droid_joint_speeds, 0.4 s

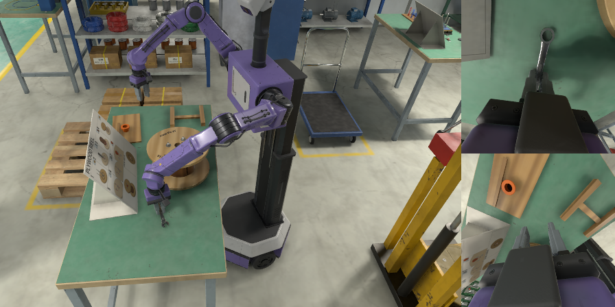R joints 148 12 1 96 3 -62 78, 530 -300 1077, 0 0 -100, -85 -53 0, 40. L joints 106 24 28 70 -32 -57 -53, 591 280 874, 0 0 -100, -100 -2 0, 13. Torso joints 827. Base. Camera 676 1214 1981, -29 -70 -66, -93 36 3

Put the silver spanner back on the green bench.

[-0.23, -0.01, 0.00, -0.29, 0.07, -0.07, 0.10, 0.34, 0.13, 0.02, -0.01, 0.07, 0.04, -0.08, 0.03, 0.57, 0.001, 0.000, 0.000, 0.000]
